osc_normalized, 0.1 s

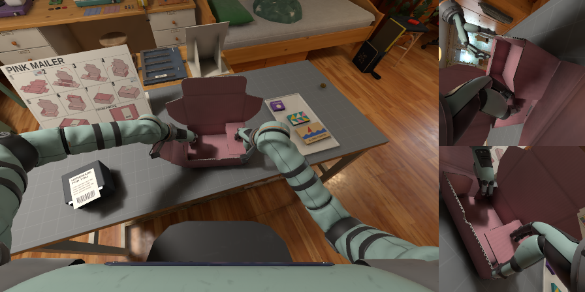R 428 -83 90, 4 0 -100, 92 40 3, 70, tips 14 -1 105, 19 81 106, 3 82 105. L 487 121 42, 43 1 -90, -7 100 -2, 0, tips 11 -33 104, 18 -44 105, 4 -43 104. Base. Head 0 55. Camera 80 2 626, 55 0 -84, 0 -100 0

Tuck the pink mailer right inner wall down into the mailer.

[0.025, -0.031, -0.002, -0.008, 0.004, 0.217, -0.80, 0.000, 0.000, 0.000, -0.007, 0.007, -0.004, 0.000, 0.000, 0.000, 0.000, 0.000, 0.000, 0.000, 0.000, 0.000, 1.00, 0.000, 0.000, 0.000, 0.000, 0.000, 0.000, 0.000, 0.000, 0.000, 0.000, 0.000, 0.000, 0.000, 0.000]
